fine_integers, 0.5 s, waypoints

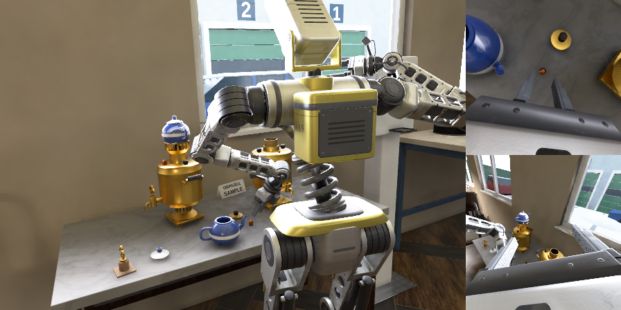R 319 -192 586, 60 80 -7, 76 -54 37, 110. L 356 86 68, 39 35 -85, 67 -74 0, 36. Base. Camera -772 396 565, 96 -19 -22, -21 -98 -6
31923,-19196,58633,-16364,-12543,-18504,11000,35551,8606,6827,-26593,-10176,-7593,3550,0,0,0

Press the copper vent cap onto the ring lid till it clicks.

31900,-19189,58671,-16363,-12543,-18505,11000,37004,10078,3387,-26597,-10163,-7588,3550,42,11,5
